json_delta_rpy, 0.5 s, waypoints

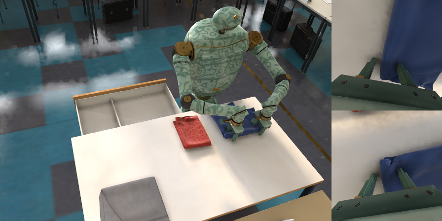R 501 -57 819, -9 1 -100, -100 0 9, 59. L 506 124 817, -10 0 -100, -100 1 10, 59. Base. Camera 1463 -849 2150, -67 25 -70, 32 95 4

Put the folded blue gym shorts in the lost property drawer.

{"right": {"position": {"x": -3.1, "y": 0.3, "z": -3.0}, "grip": 0.44}, "left": {"position": {"x": -2.1, "y": 0.6, "z": -3.5}, "rotation": {"roll": -0.1, "pitch": 0.0, "yaw": 0.0}, "grip": 0.44}, "base": {"forward": -0.1, "left": -0.1, "turn_left": 0.0}}
